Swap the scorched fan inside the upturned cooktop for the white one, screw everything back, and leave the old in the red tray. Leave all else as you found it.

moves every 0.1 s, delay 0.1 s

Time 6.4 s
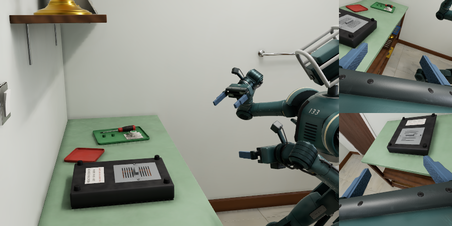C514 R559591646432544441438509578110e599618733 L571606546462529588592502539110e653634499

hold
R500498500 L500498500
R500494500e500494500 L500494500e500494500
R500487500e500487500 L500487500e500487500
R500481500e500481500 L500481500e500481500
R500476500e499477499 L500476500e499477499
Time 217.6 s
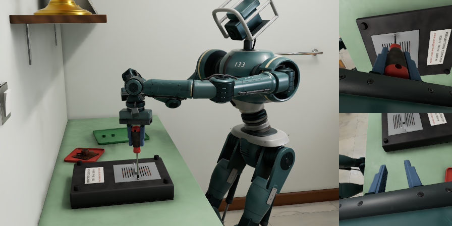C514 R463607682520565426403500474036e505608760 L471613582500600500401500515031e545561582

L499507500500562500500
L499507500500561500500
L499507500500561501500
L500507500500561501500
L499507500500561501500
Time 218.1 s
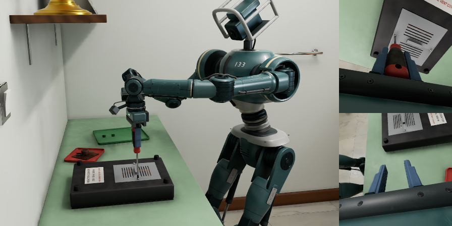C514 R463607682520565426403500474036e505608760 L471613582500600500476500597031e545561582

L499507501500561500500
L499507501500561500500
L500507501500562501500
L500507500501561501500
L499507500501561500500
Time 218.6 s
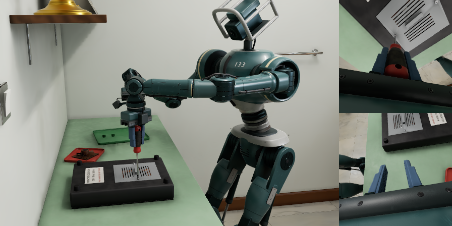C514 R463607682520565426403500474036e505608760 L471613583500600499573500568031e546560581

L499507500500562500500
L500506501500561500500
L500506500501562501500
L500506500501561500500
L499506500501562500500
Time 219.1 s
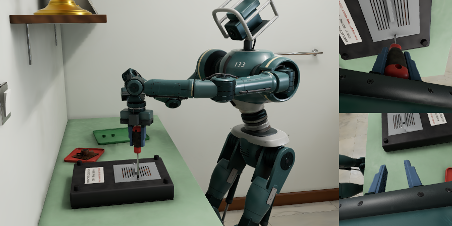C514 R463607682520565426403500474036e505608760 L472613582500600500595500468031e546560580

L499506500501558500500
L499506500501538500500
L499506501500515500500
hold
hold
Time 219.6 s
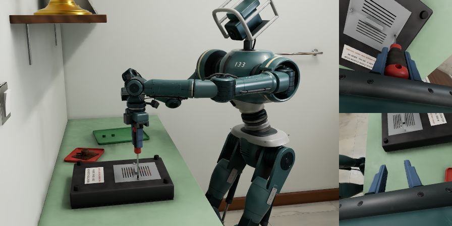C514 R463607682520565426403500474036e505608760 L472613582500600500547500412031e546560580

L500500501501501500500
L500496501501497500500
L499494501501477500500
L499494502501455500500
L500498501500443500500
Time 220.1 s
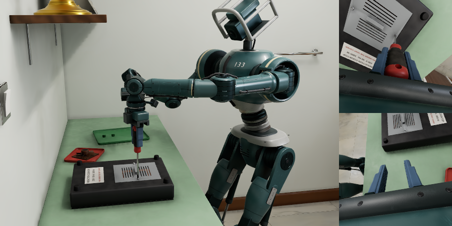C514 R463607682520565426403500474036e505608760 L471612582500600501558500418031e546560580

L500500500500440500500
L499500500500440501500
L499500501500440501500
L499500500500440500500
L500500499501440500500
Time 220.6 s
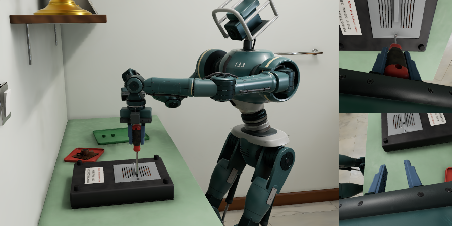C514 R463607682520565426403500474036e505608760 L471611583499600500600501509031e546559580

L500500500500441500500
L500500500500440500500
L499500500500440500500
L499500499500440501500
L500500499500440500500
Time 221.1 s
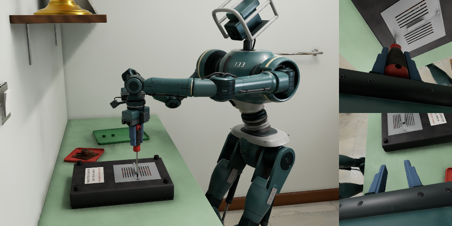C514 R463607682520565426403500474036e505608760 L471611582500600500540500592031e546559581

L500500499500440500500
L500499500500440500500
L500499499500440500500
L500500499500440501500
L500500500500441501500
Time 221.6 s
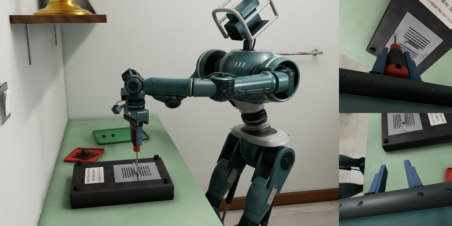C514 R463607682520565426403500474036e505608760 L471611582500600500438500579031e546559581

L501500500501440500500
L501500500501441500500
Re501500500 L501501500500440500500e500505500
L501503500500443500500
L501506500500465500500
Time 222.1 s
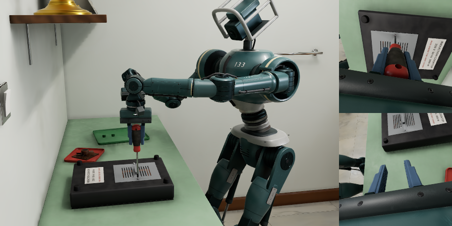C514 R463607682520565426403500474036e505608760 L471611582500600500401500483031e546560581

L500508500500490500500
L499506500500521500500
L499505500500545500500
L499505500500558500500
L499505500500561500500
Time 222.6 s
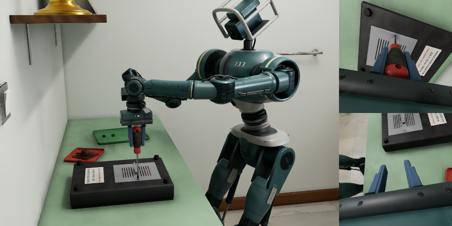C514 R463607682520565426403500474036e505608760 L471613582500600500404500473031e546562581

L499505500500562500500
L499505500500561500500
L499505500500561500500
L499505500500561500500
L499505500500561500500
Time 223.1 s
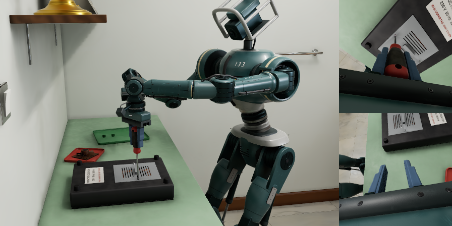C514 R463607682520565426403500474036e505608760 L471613582500600500437500578031e546561581

L499505500500561500500
L499505500500562501500
L499505500500562501500
L499505500500561501500
L499505501500561501500
